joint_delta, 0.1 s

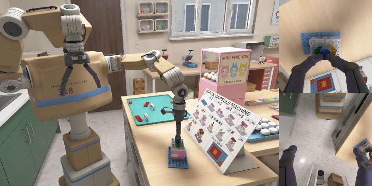R joints 148 -8 -112 72 -85 63 71, 341 -56 419, 0 0 -100, 0 100 0, 126, tips 0 -74 146, 0 74 147. L joints 101 20 -124 51 -73 26 76, 505 335 126, -2 1 -100, -70 72 2, 6, tips 0 10 146, 0 -13 147. Torso joints 543. Base. Camera 1036 -278 629, -76 56 -33, 60 80 -4

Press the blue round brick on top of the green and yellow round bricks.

R500496494494501504495500 L486495497488510499498494t500490495i500516493 B500500500
